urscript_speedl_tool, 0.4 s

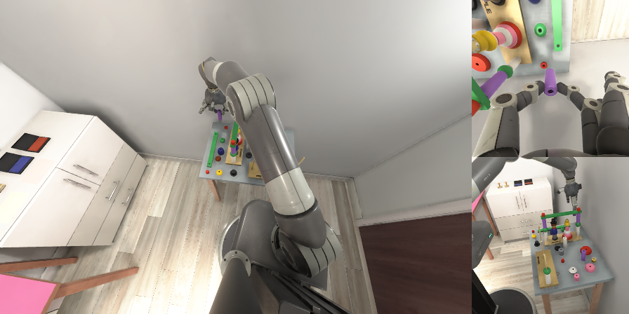R -99 687 683, 3 99 15, -97 -1 26, 19, tips 0 -22 175, 30 107 171, 0 21 178, -30 107 170. Camera 870, 0 88 48, 100 0 0

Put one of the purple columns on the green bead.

speedl(in_tool([0.019, -0.117, -0.210, 0.06, 0.01, 0.38]), a=5)
rq_move(247)
set_thumb([0.000, 0.000, 0.000])
set_index([0.000, -0.014, 0.006])
set_middle([0.000, 0.000, 0.000])
set_ring([0.000, -0.015, 0.007])
